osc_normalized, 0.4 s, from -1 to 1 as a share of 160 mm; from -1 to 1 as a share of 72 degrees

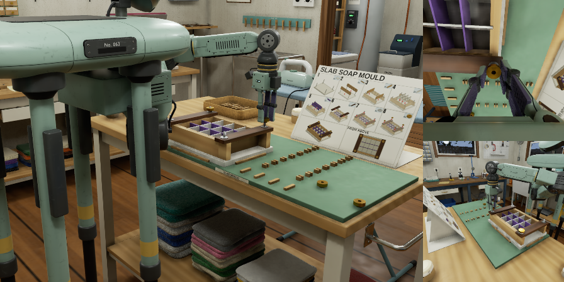R 663 -74 978, 0 0 -100, 100 -6 0, 27. Base. Camera -531 -917 1354, 71 64 -31, 67 -74 1

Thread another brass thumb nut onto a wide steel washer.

[0.000, 0.001, -0.033, 0.000, 0.000, 0.000, 0.71, 0.000, 0.000, 0.000]
